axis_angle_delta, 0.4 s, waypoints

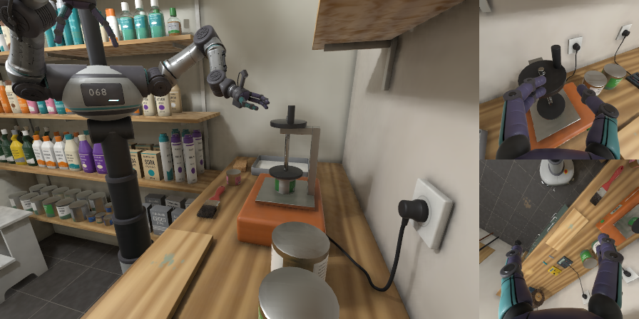R 358 1 1395, 0 0 -100, 0 100 0, 83, tips 0 -50 96, 8 49 97, -8 49 97. L 431 381 1246, 87 34 -36, 32 -94 -12, 36, tips 0 27 96, 8 -20 97, -8 -20 97. Camera 950 28 1300, -83 45 -32, 48 88 -2

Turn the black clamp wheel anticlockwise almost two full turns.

right position: 0.0 0.0 0.0
left position: 2.4 1.3 -0.6; rotation: -0.05 -0.93 0.37 15.3; gripper: 2.0; thumb: 0.0 -0.9 0.0; index: 0.0 0.9 0.0; middle: 0.0 0.9 0.0
